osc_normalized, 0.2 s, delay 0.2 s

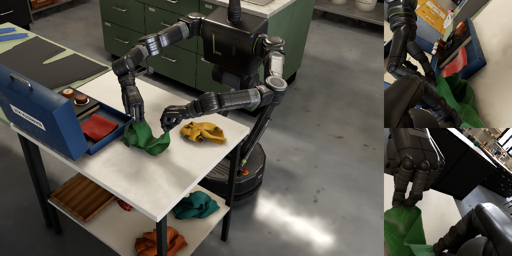R 734 -4 127, 12 20 -97, 52 82 23, 0, tips 14 39 125, 26 47 125, 4 48 125, -10 43 56, -22 41 51. L 684 99 104, 28 -25 -93, -19 93 -31, 0, tips 14 -43 124, 24 -48 125, 6 -50 126, -10 -43 56, -22 -41 51. Base. Camera 1620 865 1044, -65 -45 -61, -59 81 3

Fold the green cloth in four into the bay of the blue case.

[0.001, -0.027, 0.117, -0.016, 0.017, 0.000, 1.00, 0.000, 0.000, 0.000, 0.000, 0.000, 0.000, 0.000, 0.000, 0.000, 0.000, 0.000, 0.000, 0.000, 0.000, 0.000, -0.084, -0.041, 0.134, 0.027, -0.005, 0.012, 1.00, 0.000, 0.000, 0.000, 0.000, 0.000, 0.000, 0.000, 0.000, 0.000, 0.000, 0.000, 0.000, 0.000, 0.000, 0.000, 0.000, 0.000, 0.000]
